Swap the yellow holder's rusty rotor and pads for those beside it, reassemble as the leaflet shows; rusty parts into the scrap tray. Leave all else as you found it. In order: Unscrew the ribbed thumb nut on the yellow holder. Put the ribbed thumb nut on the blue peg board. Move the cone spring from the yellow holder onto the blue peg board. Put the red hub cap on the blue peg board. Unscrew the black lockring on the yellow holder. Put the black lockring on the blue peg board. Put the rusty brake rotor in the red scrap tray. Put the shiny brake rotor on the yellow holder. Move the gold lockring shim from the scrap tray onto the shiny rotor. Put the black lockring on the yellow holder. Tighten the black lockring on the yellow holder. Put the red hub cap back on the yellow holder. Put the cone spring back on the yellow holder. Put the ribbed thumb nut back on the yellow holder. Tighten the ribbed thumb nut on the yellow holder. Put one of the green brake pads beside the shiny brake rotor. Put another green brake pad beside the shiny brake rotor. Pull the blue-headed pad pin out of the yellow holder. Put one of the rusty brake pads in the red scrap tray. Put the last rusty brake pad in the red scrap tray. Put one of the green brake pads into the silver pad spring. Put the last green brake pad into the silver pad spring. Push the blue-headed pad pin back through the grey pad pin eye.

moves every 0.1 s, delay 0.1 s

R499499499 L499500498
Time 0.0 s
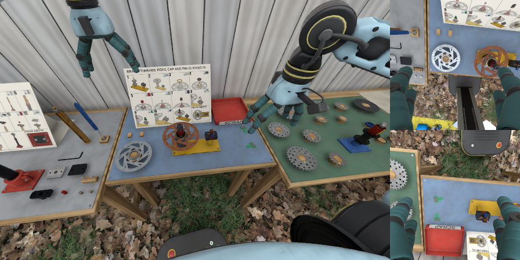C549 R557570319500600500402500480112t519434631i519566631m481566631r481434631e618531276 L443545351500600500598500520112t519566631i519434631m481434631r481566631e432512278

R499497499 L499497498
R499490499e499490501 L499490498e501493502
R499481498e499481501 L499481498e501483501
R500471498e499473501 L499472498e502476502
R500466498e499469501 L499467498e505474503
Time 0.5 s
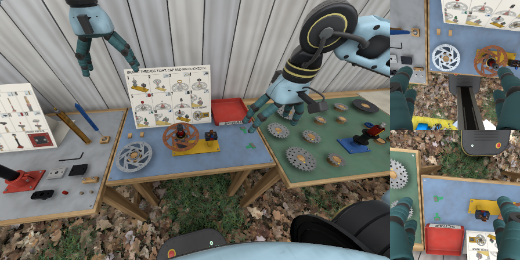C549 R557569319500600500402500480112t519434631i519566631m481566631r481434631e618531276 L443544351500600500598500520112t519566631i519434631m481434631r481566631e432512278

R499465499e499468501 L500466498e505474503
R499468499e499469501 L500469498e503473502
R499475499e500471501 L499475498e498472500
R499484499e500479500 L499484498e497478499
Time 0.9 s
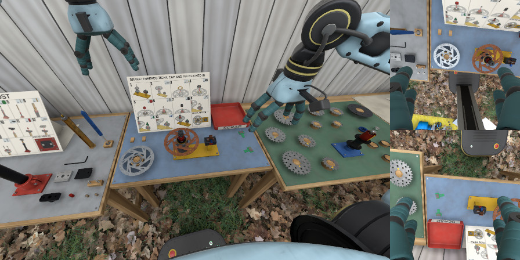C549 R557568320500600500402500480112t519434631i519566631m481566631r481434631e617530276 L443543351500600500598500520112t519566631i519434631m481434631r481566631e433512279

hold
hold
hold
hold
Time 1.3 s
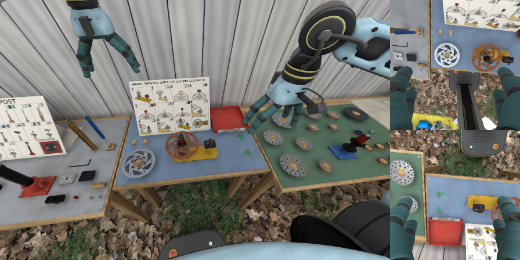C549 R557570320500600500402500480112t519434631i519566631m481566631r481434631e618531276 L443545351500600500598500520112t519566631i519434631m481434631r481566631e432512278

B502501499
B509505497
B521511493
B533516488
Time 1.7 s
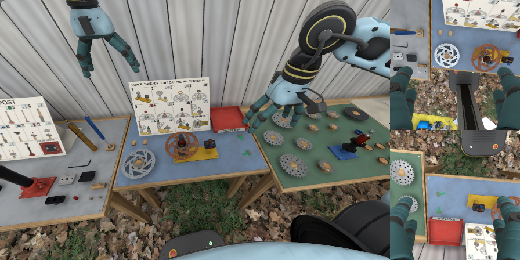C549 R557570320500600500402500480112t519434631i519566631m481566631r481434631e617531277 L443544351500600500598500520112t519566631i519434631m481434631r481566631e431512279

B542521485
R497500503 B547523484
B548524483
B545522484
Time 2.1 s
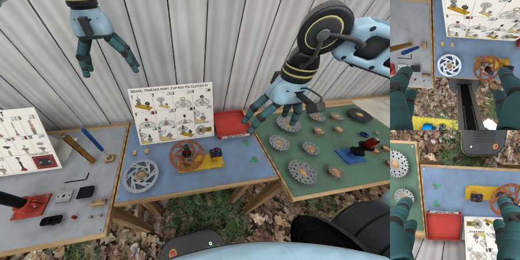C549 R557570320500600500402500480112t519434631i519566631m481566631r481434631e617530276 L443545351500600500598500520112t519566631i519434631m481434631r481566631e432512278

B538520486
B529515489
B518509493
hold
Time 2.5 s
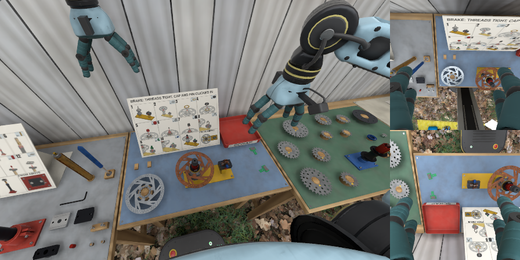C549 R557570319500600500402500480112t519434631i519566631m481566631r481434631e619531275 L443545350500600500598500520112t519566631i519434631m481434631r481566631e432511277

hold
hold
hold
hold
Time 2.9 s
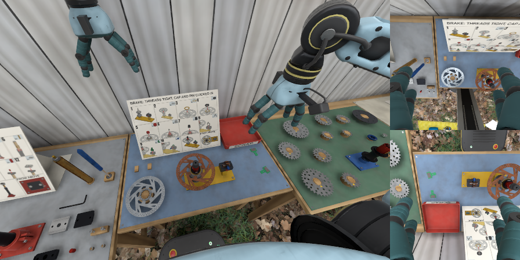C549 R557569319500600500402500480112t519434631i519566631m481566631r481434631e618531276 L443544351500600500598500520112t519566631i519434631m481434631r481566631e431511278

hold
hold
hold
hold
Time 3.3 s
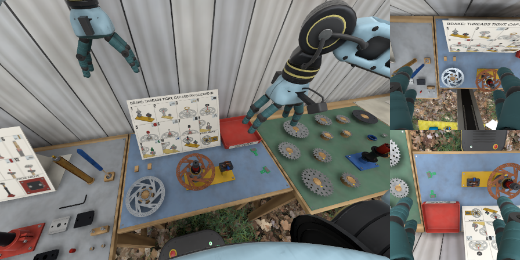C549 R557570319500600500402500480112t519434631i519566631m481566631r481434631e618531276 L443545351500600500598500520112t519566631i519434631m481434631r481566631e432512278

hold
hold
R490505499500498500500t500503500i500497500m500497500r500503500 L488508484t500497500i500504500m500504500r500496500
R482509497500496500500t500512500i500488500m500488500r500512500 L478514469t500488500i500512500m500512500r500488500e450485470
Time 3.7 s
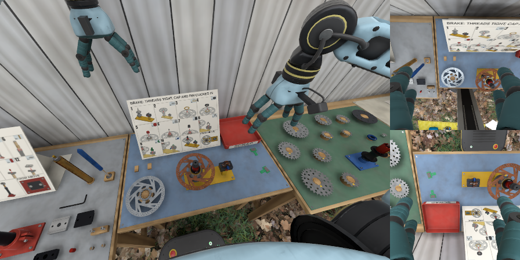C549 R557570320500600500402500480112t519434631i519566631m481566631r481434631e618531276 L443545351500600500598500520112t519566631i519434631m481434631r481566631e432512278

R474513496500495500500 L470519456t500488500i500512500m500512500r500488500
R471514495500494500500t500511500i500489500m500489500r500511500 L467521450t500489500i500511500m500511500r500489500
R471515496501494500500t500511499i500490499m500490499r500510499 L466522450t500489500i500511500m500511500r500489500e441501458
R472516497501494500500t500511500i500489500m500489500r500511500 L467522450t500489500i500511500m500511500r500489500e446508459
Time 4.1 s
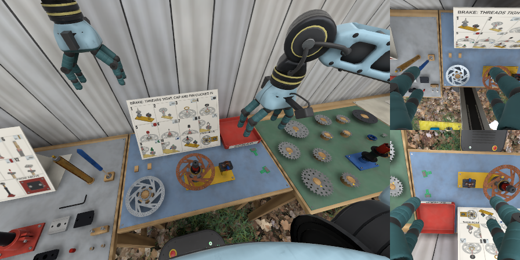C549 R551573319500600499403500475092t519446631i519554632m481554632r481446632e615528279 L435550340500600500598500520092t519554631i519446631m481446631r481554631e415506267

R473516497500494501500t500511500i500489500m500489500r500511500 L468522451t500489500i500511500m500511500r500489500e450513460
R472516497500494501500t500512500i500488500m500488500r500512500 L468522451t500489500i500511500m500511500r500489500e452521460
R472515496500493501500t500512500i500489500m500489500r500511500 L467523451t500489500i500511500m500511500r500489500
R472515496501493500500t500512500i500489500m500489500r500511500 L466523451t500488500i500511500m500511500r500489500
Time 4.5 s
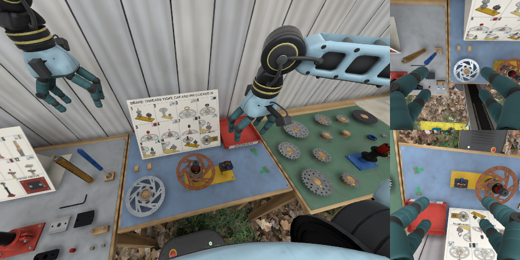C549 R542579319500600499405500469067t519459631i519543631m481543631r481457631e610524284 L425557325500600501598500520067t519541631i519457631m481457631r481543631e397510253

R472515496501494500500t500512500i500488500m500488500r500512500 L466523452t500488500i500511500m500511500r500489500e462534460
R472516497500494501500t500507500i500488500m500488500r500512500 L467523452t500488500i500512500m500512500r500488500e466538459
R472516497500494501500t500505500i500493500m500493500r500507500 L467523452t500492500i500512500m500512500r500488500
R473516497500494501500t500504500i500494500m500494500r500506500 L467523452t500494500i500506500m500506500r500494500
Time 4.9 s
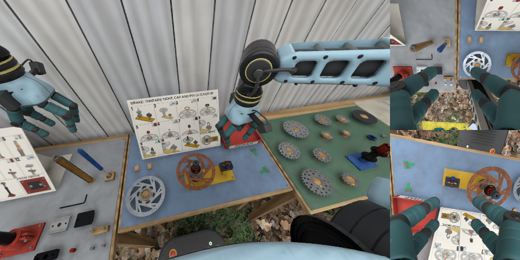C549 R533584318501600500407501462041t519473631i519530631m481530631r481470631e603521290 L414565310500600501598500520041t519527631i519470632m481470632r481530632e384520240

R473515497500494501500t500504499i500495499m500495499r500505499 L467523451t500496500i500506500m500506500r500494500
R473515497500494501500t500511497i500483495m500483495r500517495 L469522453t500496499i500506499m500506499r500494499
R473516497500494501500t500504499i500493498m500493498r500507498e473494515 L478516466t500490496i500515495m500515495r500485495
R473516497501494500500t500498501i500501501m500501501r500499501e472495515 Lt500500499i500502500m500502500r500498500
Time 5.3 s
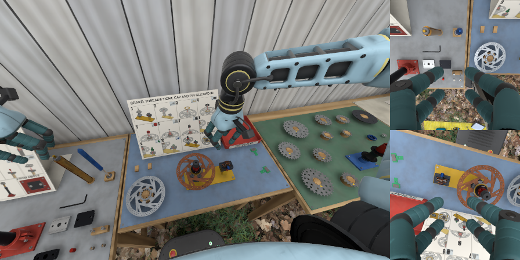C549 R524589318500600499410500456027t519479630i519522631m481522631r481478631e596519296 L403572295500600501598499520026t519520631i519478631m481478631r481522631e377535225

R473516497501494500500i500507502m500507502r500493502e471497515 L496503492t500502501
R474516497500493501500t500496501e472500515
R474516497500493501500 Li500497501m500497501r500503501
R473516497500494501500
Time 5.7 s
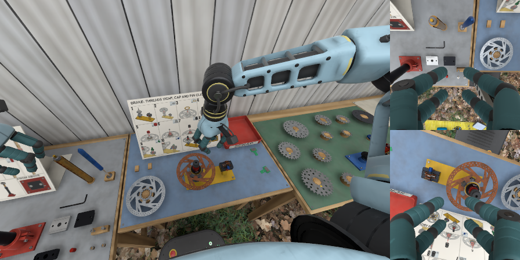C549 R515594317501600500413501450028t519477631i519522631m481522631r481478631e586518301 L400575291500600500598500520022t519519631i519481631m481481631r481519631e376540221

R473515497501494501500
R473516497501494501500
R476517497500494501500
R480519497500495501500
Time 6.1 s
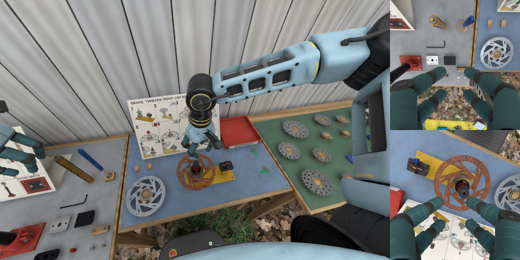C549 R506599316501600500417501444030t519477631i519523631m481523631r481477631e577519305 L400575291500600500598500520023t519520631i519480631m481480631r481520631e376540221

R488520498
R494521498
R499520499
R501518499
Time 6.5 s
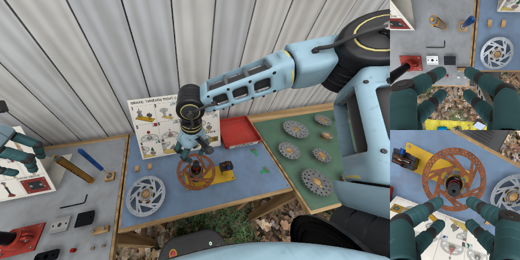C549 R501606316500600500420500441030t519477631i519523631m481523631r481477631e571522308 L400575291500600500598500520023t519520631i519480631m481480631r481520631e376540221

R501512499
hold
hold
L501499499
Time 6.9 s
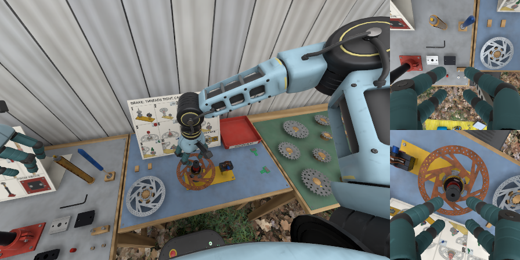C549 R500611316500600500420500440030t519477631i519523631m481523631r481477631e570524309 L400575291500600500598500520023t519520631i519480631m481480631r481520631e376540221

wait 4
R502499499 L502499498
L502498498
hold
hold
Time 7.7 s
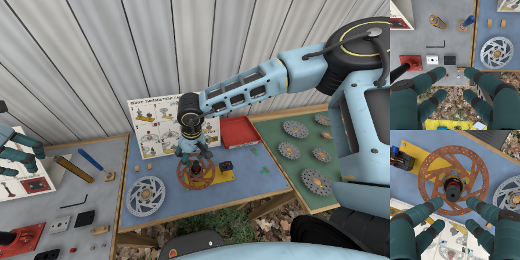C549 R500611316500600500420500440030t519477631i519523631m481523631r481477631e570524309 L400575291500600500598500520023t519520631i519480631m481480631r481520631e376540221

hold
R503507500
R504514500
R504518499
R503517499
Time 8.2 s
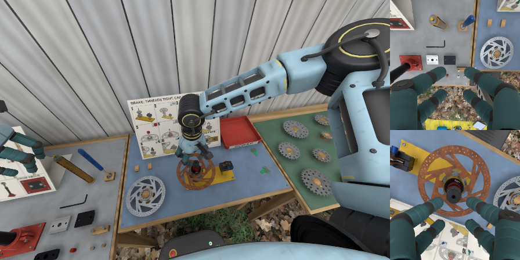C549 R501612316500600500420500440030t519477631i519523631m481523631r481477631e570524309 L400575291500600500598500520023t519520631i519480631m481480631r481520631e376540221

R502512499
R501506499
hold
hold
